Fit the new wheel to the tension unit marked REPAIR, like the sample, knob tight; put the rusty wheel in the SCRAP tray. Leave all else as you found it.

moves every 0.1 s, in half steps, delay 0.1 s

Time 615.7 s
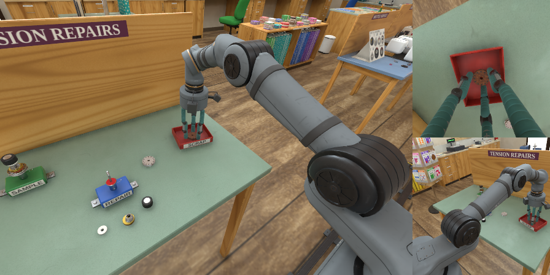C540 R497630407500600500584500445042e526539359

hold
R500500500
R500498500
R500494500
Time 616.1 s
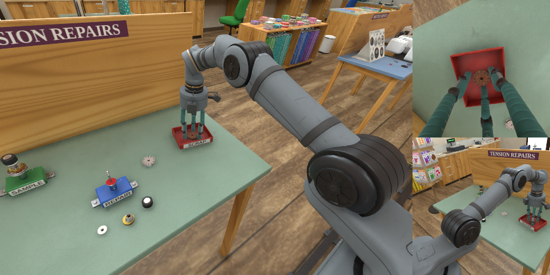C540 R497630408500600500584500445054e526539359

R500482500
R498468499
R495452494501500503500
R488442490504500508500
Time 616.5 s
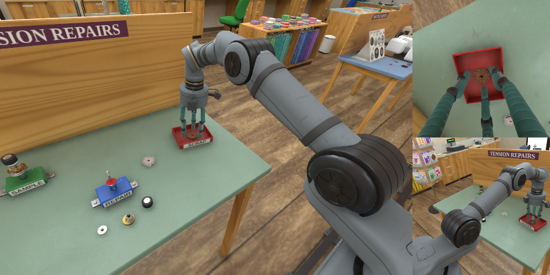C540 R496625408500600500584500445055e526535358

R473454479507500519500
R460472468510500528500
R455486463511500533500
R455494463512500535500
